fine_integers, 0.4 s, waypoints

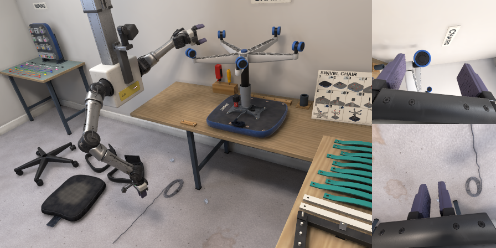R 436 -435 395, -1 0 -100, -94 33 1, 18. L 509 381 1159, 67 73 13, 8 -25 97, 94. Base. Camera 1485 -1271 1640, -51 68 -52, 84 53 -14
43575,-43503,39533,18131,-25576,-71,1774,50946,38089,115921,8537,16392,20470,9375,0,0,0

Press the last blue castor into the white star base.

43586,-43490,39495,18132,-25575,-67,5774,48998,37518,116896,8495,16433,20464,9375,-4,0,0
